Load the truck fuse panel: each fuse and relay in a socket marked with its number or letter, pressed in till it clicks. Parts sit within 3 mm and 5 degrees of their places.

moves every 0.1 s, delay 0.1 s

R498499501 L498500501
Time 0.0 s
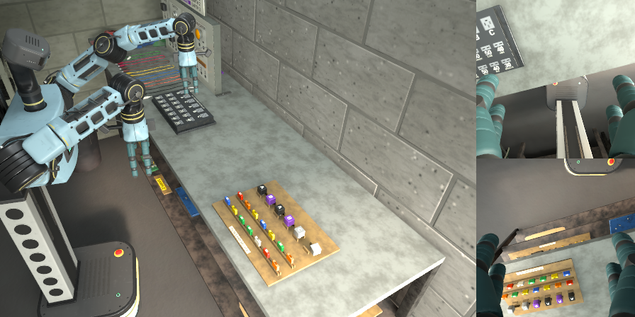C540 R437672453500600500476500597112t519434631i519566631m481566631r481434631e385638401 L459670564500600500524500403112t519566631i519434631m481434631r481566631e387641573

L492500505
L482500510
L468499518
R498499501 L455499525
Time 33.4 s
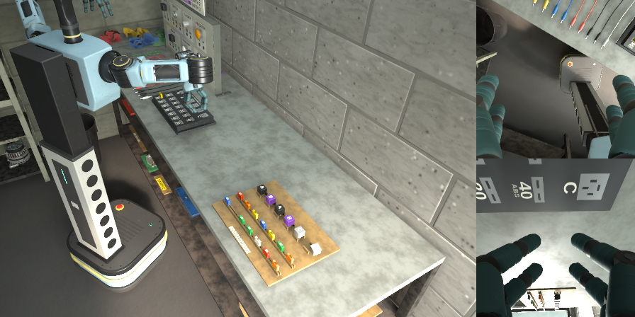C540 R465722599525590464586497551030t518478631i519524631m481523631r481477631e470654544 L339647695500600500585500447112t519566631i519434631m481434631r481566631e272618668

R538500437
R537500437
R535500436
R534500435498501500500
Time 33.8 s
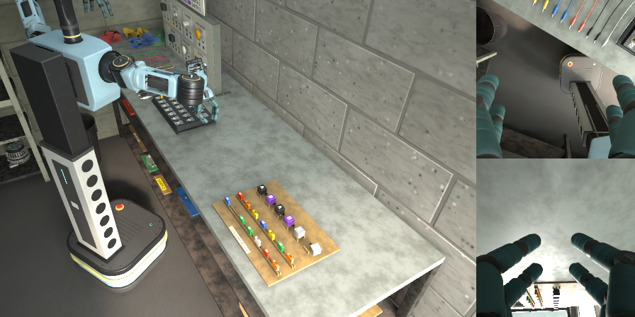C540 R478722579524590464586497551030t518478631i519524631m481523631r481477631e460661521 L339647695500600500585500448112t519566631i519434631m481434631r481566631e272618668

R532500433
R531500432
R529500432e457508463
R527500431e458507469
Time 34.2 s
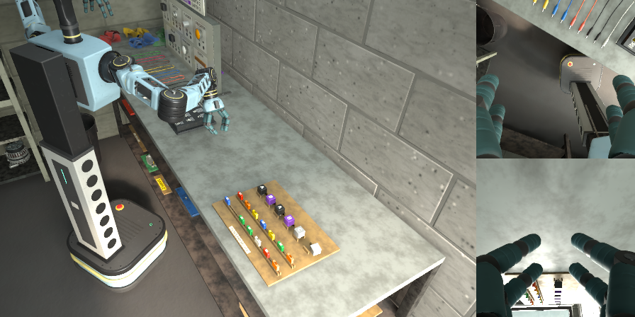C540 R489723558523590463586498550030t518478631i519524631m481523631r481477631e446665506 L339647695500600500585500448112t519566631i519434631m481434631r481566631e272618668

R526500431e460506474
R524499430
R523500429
R521499429
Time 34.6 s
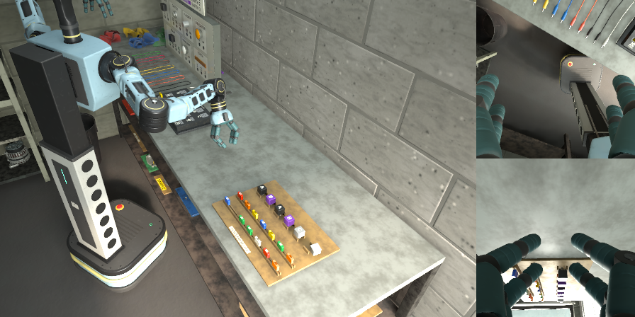C540 R498723535523590463586498550030t518478631i519524631m481523631r481477631e434666498 L339647695500600500585500447112t519566631i519434631m481434631r481566631e272617668

R519499428e473497488
R517499428e477500491
R516499427e481500493
R514500427498500500500e486498495
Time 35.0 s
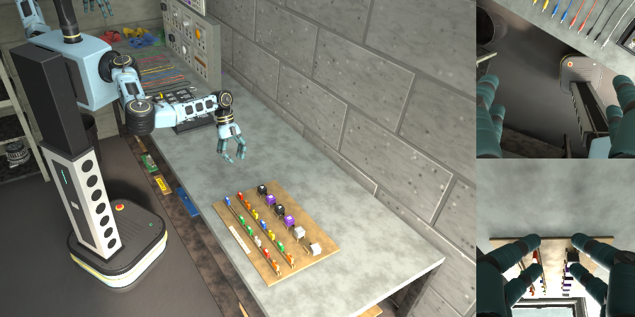C540 R505723512523590463586498550030t518478631i519524631m481523631r481477631e426665494 L339647695500600500585500448112t519566631i519434631m481434631r481566631e272618668

R513499427e488498496
R510499427e493500498
R509499427
R507500427
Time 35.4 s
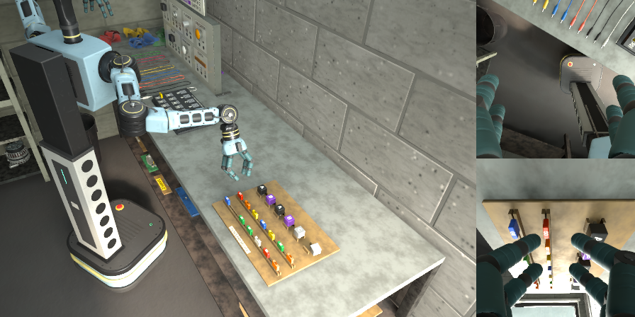C540 R510723488523590462586500550030t518478631i519524631m481523631r481477631e423665493 L339647695500600500585500447112t519566631i519434631m481434631r481566631e272617668

R506501428
R504504433
R503508440
R502513452
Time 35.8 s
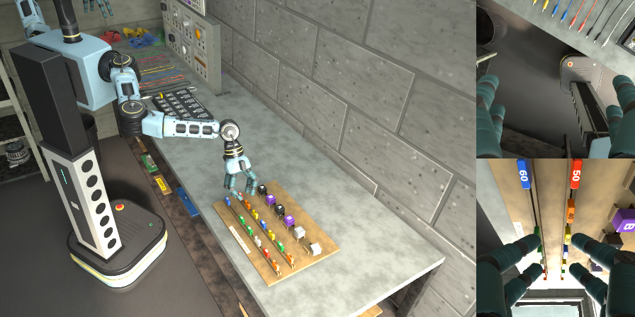C540 R512724465523590462586499550030t518478631i519524631m481523631r481477631e425665494 L339647695500600500585500447112t519566631i519434631m481434631r481566631e272617668

R501516464
R500516477
R499514488
R499509495
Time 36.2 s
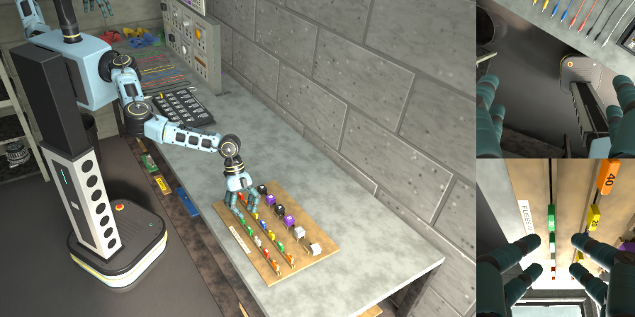C540 R513729454523589462586499550030t518478631i519524631m481523631r481477631e428668495 L339647695500600500585500447112t519566631i519434631m481434631r481566631e272617668

R499504498499500500500
hold
hold
hold
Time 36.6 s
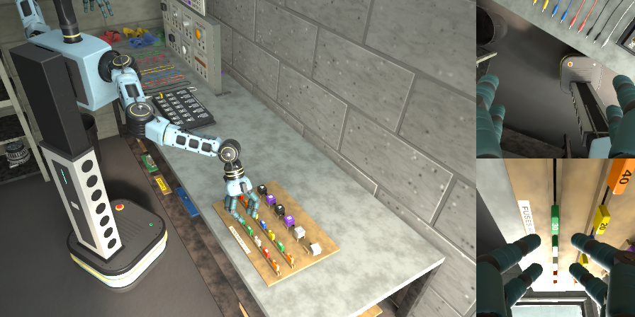C540 R513731453523589461586500550030t518478631i519524631m481523631r481477631e428668496 L339647695500600500585500447112t519566631i519434631m481434631r481566631e272617668

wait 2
R498498501
hold
R498499501
R498499501
hold
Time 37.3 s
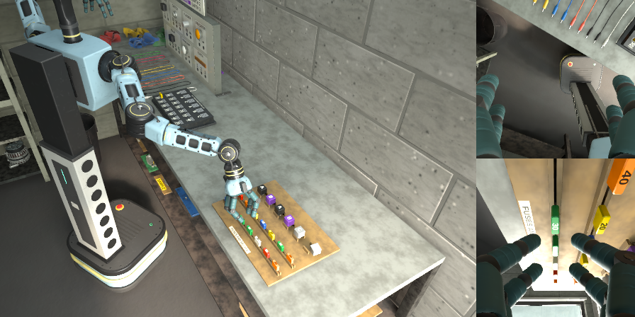C540 R513731453523589461586500550030t518478631i519524631m481523631r481477631e428668495 L339647695500600500585500447112t519566631i519434631m481434631r481566631e272617668

hold
hold
R499506500t501504500i500496500m500496500r500504500
R499513500500501500500
R499516500t500504500m500496500r500504500
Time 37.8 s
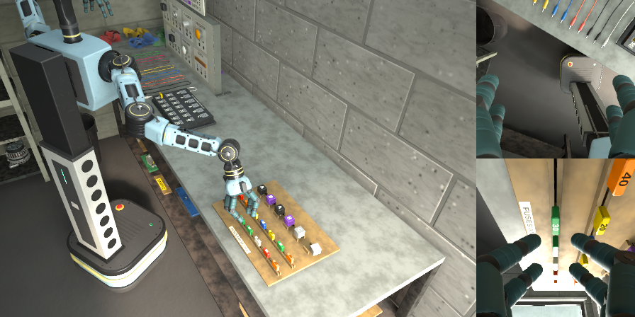C540 R513732453523589461586500550026t518479631i519522631m481521631r481479631e428669496 L339647695500600500585500447112t519566631i519434631m481434631r481566631e272617668

R499513500t500504500i500496500m500496500r500504500
Rt500504500i500496500m500496500r500504500
R499503501t500504500m500496500r500504500
Rt500504500i500496500m500496500r500504500
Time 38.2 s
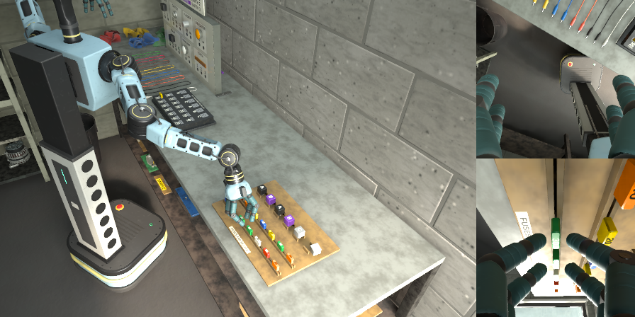C540 R513736453523589461587500550017t519484631i519517631m481517631r481484631e429670496 L339647695500600500585500447112t519566631i519434631m481434631r481566631e272617668

Rt500504500i500496500m500496500r500504500
R499499500t500504500m500496500r500504500
Rt500504500i500496500m500496500r500504500
Rt500504500i500496500m500496500r500504500
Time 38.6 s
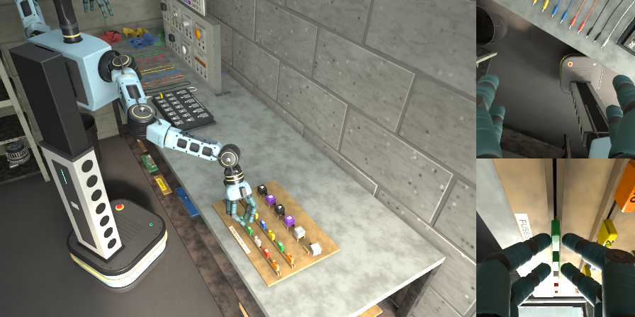C540 R513737453523589461587500550008t519489631i519514631m481512631r481488631e429670496 L339647695500600500585500447112t519566631i519434631m481434631r481566631e272617668

R499498500m500496500r500504500
R499494500t500499500i500501500m500496500r500504500
R499489500m500496501r500504501
R499481500m500496501r500504501e494496498
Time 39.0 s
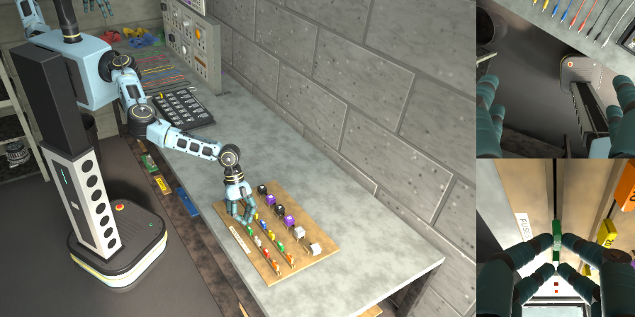C540 R513736453523589461587500550007t519490631i519513631m481508631r481492631e429669496 L339647695500600500585500447112t519566631i519434631m481434631r481566631e272617668

R499475500t500513494i500481491m500484491r500516491
R498474500t500525486i500465478m500468476r500532476
R499477500t500532478i500456464m500459461r500541461
R499484500t500530479i500457465m500461463r500539463
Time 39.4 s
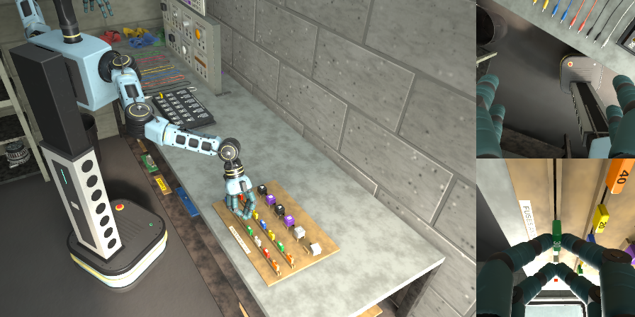C540 R513728454523589461587500550002t519493630i519511630m481505630r481495630e427667495 L339647695500600500585500447112t519566631i519434631m481434631r481566631e272617668

hold
R499497500t500529480m500461464
hold
hold
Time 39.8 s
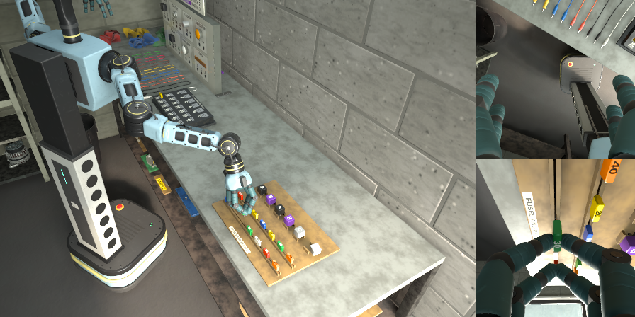C540 R513726453523589461587500550001t519493630i519510630m481505630r481496630e427666495 L339647695500600500585500447112t519566631i519434631m481434631r481566631e272617668

R498493506
R498487514
R498485527
R497487540
R496491552
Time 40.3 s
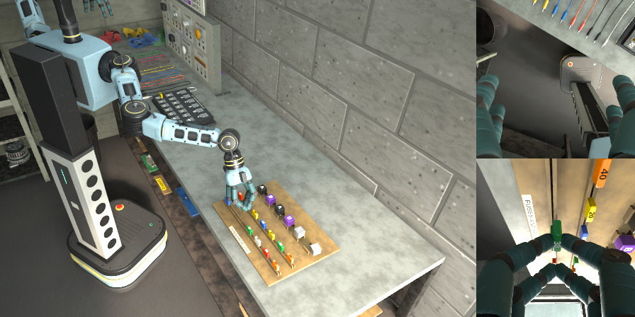C540 R512722459523589461587500550001t519493630i519510630m481505630r481496630e424665494 L339647695500600500585500447112t519566631i519434631m481434631r481566631e272617668

R494494561
R493497567e493499498
R491499569e497500499
R489499569501500500500e503502501
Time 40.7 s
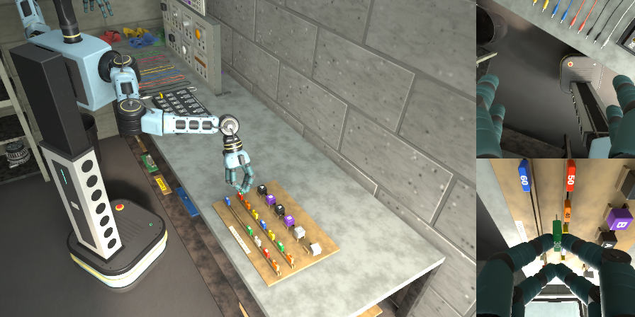C540 R511720479523589460587500550001t519493630i519510630m481505630r481496630e422664493 L339647695500600500585500448112t519566631i519434631m481434631r481566631e272618668

R488499569e506502502
R487499569e509502503
R486500569e513501504
R484500568e517502506
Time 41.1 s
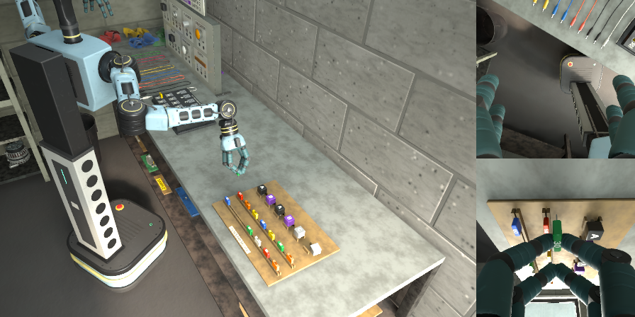C540 R507720502523589460587499550001t519493630i519510630m481505630r481496630e425664494 L339647695500600500585500447112t519566631i519434631m481434631r481566631e272617668

R482500568
R480500568501500500500
R479500567
R477500566e529502514
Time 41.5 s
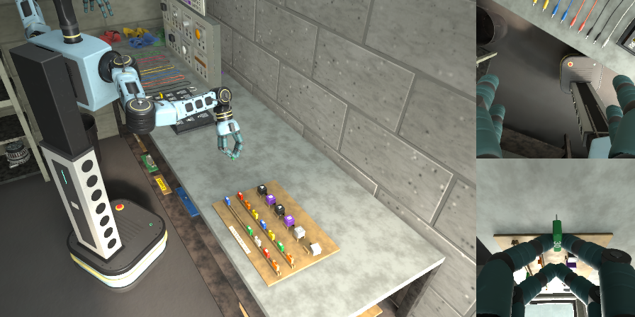C540 R501720525524589460587499550001t519493630i519510630m481505630r481496630e432664496 L339647695500600500585500447112t519566631i519434631m481434631r481566631e272617668

R476500566e533503518
R474500565
R473499564
R471499564
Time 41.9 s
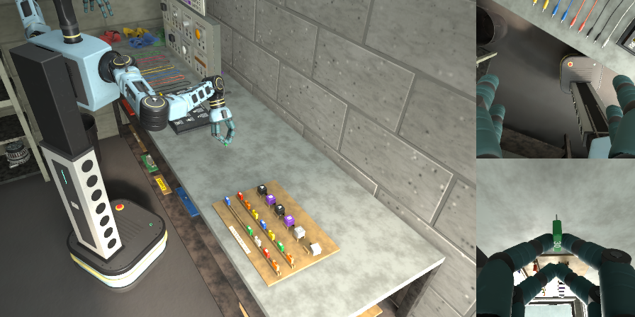C540 R493720547524589461587499550001t519493630i519510630m481505630r481496630e443664503 L339647695500600500585500447112t519566631i519434631m481434631r481566631e272617668

R469499563
R467499562
R466499561
R464500561
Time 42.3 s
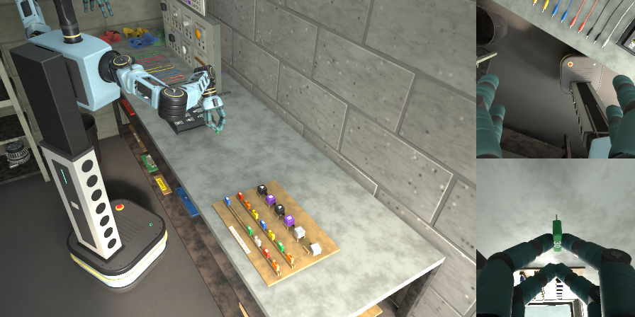C540 R483720568524589461587499550001t519493630i519510630m481505630r481496630e457661517 L339647695500600500585500447112t519566631i519434631m481434631r481566631e272617668

R463500560501499500500
R462500559
R460499558e525486566
R458499557e520485571
